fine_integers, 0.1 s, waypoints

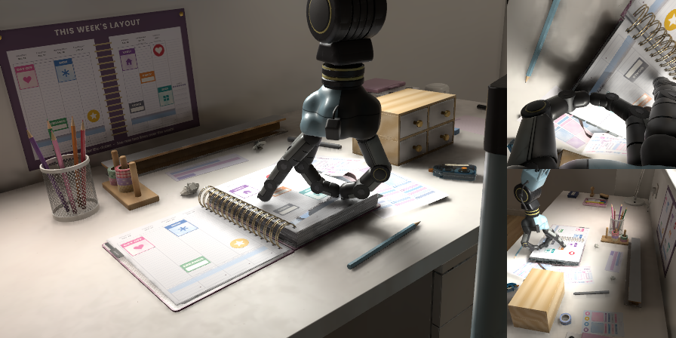R 293 -214 36, 7 2 -100, 92 38 7, 0, tips 0 -14 158, 30 110 168, 0 6 159, -30 111 168. Base. Camera -101 385 361, 65 -68 -36, -74 -66 -9
29291,-21379,3555,17207,25724,816,0,0,-1413,15756,3034,11046,16811,0,595,15924,-3034,11061,16775,0,0,0

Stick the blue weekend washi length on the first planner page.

29244,-21702,3591,17559,25480,804,48,0,-1309,15730,3034,11100,16730,0,427,15878,-3034,11055,16781,78,-1,0
